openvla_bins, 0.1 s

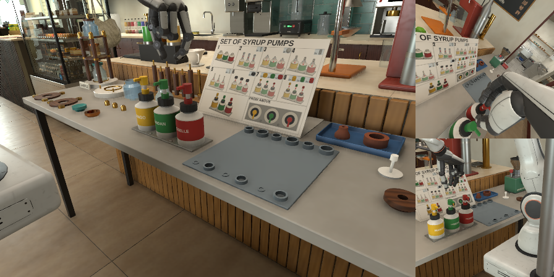R -104 -244 767, 5 91 41, 92 12 -36, 31, tips 22 40 177, 34 92 178, 9 93 178, -14 57 94, -30 56 85. Base. Camera 338, -4 -91 -41

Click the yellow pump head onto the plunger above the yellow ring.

done
